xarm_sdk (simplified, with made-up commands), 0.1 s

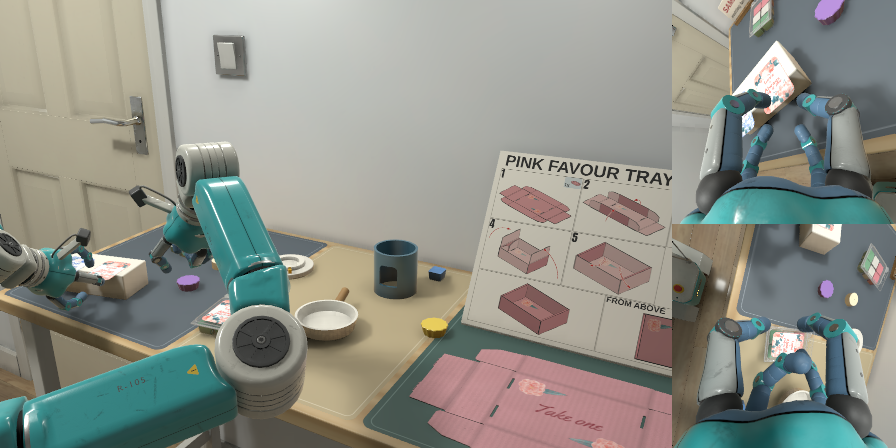R 532 -125 138, 20 53 -83, 93 -35 0, 43, tips 0 -28 123, 28 0 123, 0 28 123, 17 0 79. L 501 106 62, 81 26 -53, 30 -95 -1, 42, tips 0 28 123, 28 0 123, 0 -28 123, -28 0 123. Base. Camera -85 -848 540, 77 54 -35, 57 -82 -2
right.set_servo_cartesian([531.9, -125.1, 138.2, 180.0, -34.4, 69.2])
right.set_gripper_position(291)
right.move_thumb(0.0, -28.3, 123.0)
right.move_index(28.0, 0.0, 123.0)
right.move_middle(0.0, 28.3, 123.0)
right.move_ring(17.1, 0.0, 79.4)
left.set_servo_cartesian([500.9, 106.0, 61.8, -179.4, -57.8, 17.0])
left.set_gripper_position(282)
left.move_thumb(0.0, 27.7, 123.2)
left.move_index(27.6, 0.0, 123.0)
left.move_middle(0.0, -27.6, 123.1)
left.move_ring(-27.7, 0.0, 123.0)
base.move(0.0, 0.0, 0.0)

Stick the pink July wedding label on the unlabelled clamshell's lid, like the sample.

right.set_servo_cartesian([531.6, -125.0, 138.4, 180.0, -34.4, 69.2])
right.set_gripper_position(293)
right.move_thumb(0.0, -28.7, 123.4)
right.move_index(28.5, 0.0, 123.5)
right.move_middle(0.0, 28.2, 123.1)
right.move_ring(17.1, 0.0, 79.3)
left.set_servo_cartesian([501.1, 106.7, 59.3, -178.6, -58.0, 16.6])
left.set_gripper_position(285)
left.move_thumb(0.0, 27.9, 123.2)
left.move_index(28.0, 0.0, 123.1)
left.move_middle(0.0, -27.9, 123.2)
left.move_ring(-28.0, 0.0, 123.1)
